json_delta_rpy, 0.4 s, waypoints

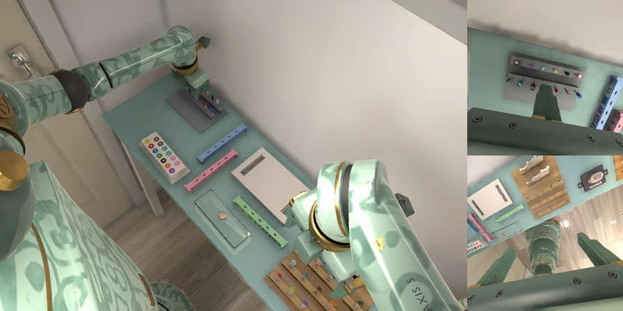R 397 -107 368, 0 0 -100, 0 -100 0, 110. L 466 494 64, 13 2 -99, 24 -97 1, 0. Base. Camera 211 -182 932, 25 43 -87, 88 -48 1

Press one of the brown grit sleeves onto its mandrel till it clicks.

{"right": {"position": {"x": 0.1, "y": 0.1, "z": -0.2}}, "left": {"position": {"x": -1.6, "y": 7.6, "z": 5.5}}, "base": {"forward": -0.2, "left": -0.1, "turn_left": 0.0}}
